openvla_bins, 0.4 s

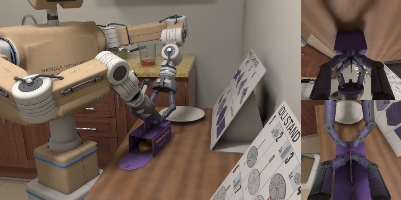R 11 74 1058, 37 52 77, 86 13 -49, 0, tips 0 -7 144, 0 7 145. L 27 58 1090, -22 94 -25, 90 10 -43, 14, tips 0 15 146, 0 -16 146. Base. Camera 1323, -4 -95 -30

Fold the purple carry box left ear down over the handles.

127 122 124 129 123 125 18 128 115 132 128 145 134 128 128 128 128 128 128 39 128 129 128 128 128 128 128 128 128
